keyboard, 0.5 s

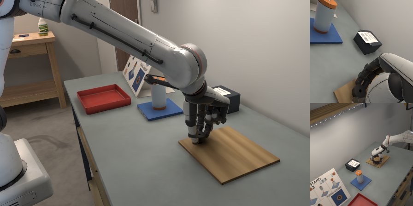R 115 412 672, 0 100 0, 58 0 82, 30, tips 22 41 177, 34 92 178, 9 92 177, -14 58 82, -30 58 74. Base. Camera 1271, -2 41 91, 100 6 0

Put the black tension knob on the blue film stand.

> a13 r38 w27 q9 x15 index 0 1 0 middle 0 0 1 ring -1 2 -2
